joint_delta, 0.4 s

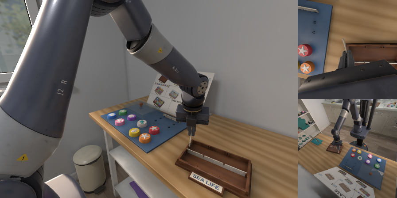R joints 6 37 87 12 42 137, 574 -27 76, 26 11 -96, 47 -88 3, 2. Torso joints 499. Base. Camera 142 -275 388, 61 72 -33, 75 -66 -3

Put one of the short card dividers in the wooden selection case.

R567512523469460609498 B500500500
